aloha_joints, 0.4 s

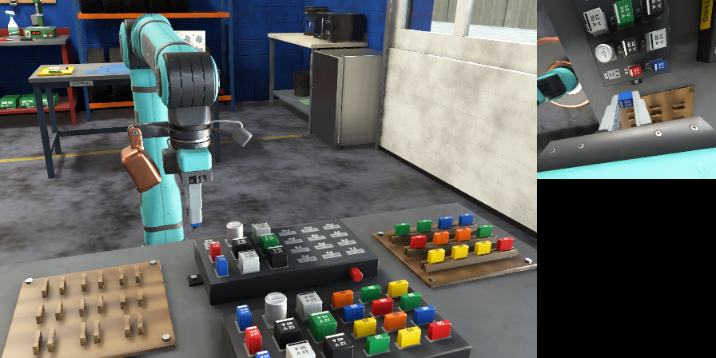R joints -7 -13 108 0 85 93, 523 52 113, 0 -1 -100, 100 7 0, 22. Camera 1283 1 460, -91 22 -36, 23 97 0
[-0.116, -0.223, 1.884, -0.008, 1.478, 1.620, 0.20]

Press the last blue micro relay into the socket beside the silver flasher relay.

[-0.181, -0.253, 1.987, -0.001, 1.409, 1.684, 0.00]
